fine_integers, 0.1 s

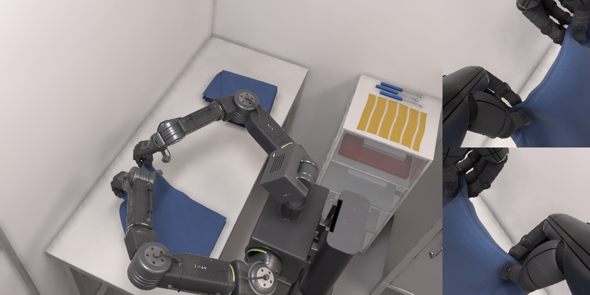R 587 -60 984, 1 0 -100, 94 34 1, 3, tips 14 31 104, 18 47 107, 3 46 107, -11 40 103, -23 40 92. L 584 57 980, 1 0 -100, -94 34 -1, 0, tips 17 -37 104, 18 -52 106, 2 -42 107, -11 -38 102, -23 -40 92. Base. Camera 55 753 2268, 19 -61 -77, -91 -40 9
58702,-5963,98415,17982,25692,146,281,1413,3088,10395,1798,4656,10670,281,4602,10702,-1066,3997,10257,-2304,3986,9158,58394,5659,98023,-17942,25707,-73,0,1700,-3693,10352,1764,-5211,10603,229,-4219,10679,-1094,-3802,10202,-2301,-4026,9201,0,0,0

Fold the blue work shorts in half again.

56101,-6044,99996,18003,25740,64,0,1995,7337,7407,1492,1656,9013,467,2815,9685,-1034,3901,10187,-2296,3984,9158,55825,5704,99587,-17972,25736,13,0,2056,-7569,7373,1646,-2434,9250,529,-2586,9685,-1094,-3797,10203,-2291,-4071,9201,8,-4,5
